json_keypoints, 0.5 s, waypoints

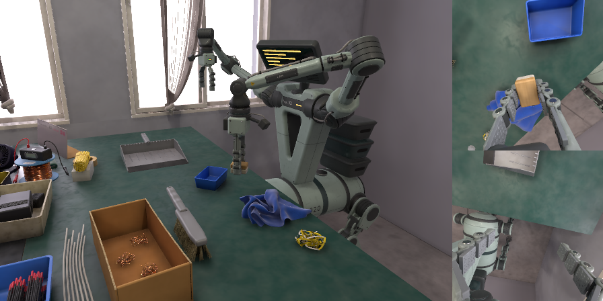R 378 -322 1025, 0 1 -100, 0 -100 -1, 116. L 502 269 872, 0 1 -100, -64 -77 0, 34. Camera 928 1109 1244, -39 -86 -32, -91 41 0
{"right": {"points": [377.9, -322.6, 1145.4, 377.8, -253.6, 1026.0, 378.1, -389.6, 1024.9]}, "left": {"points": [502.7, 268.5, 991.6, 485.2, 248.6, 871.5, 519.4, 290.0, 871.7]}}

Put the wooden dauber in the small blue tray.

{"right": {"points": [370.0, -369.9, 1140.1, 369.9, -301.4, 1020.4, 370.2, -437.4, 1019.8]}, "left": {"points": [536.9, 124.1, 970.4, 529.7, 116.0, 850.5, 544.6, 131.3, 850.4]}}
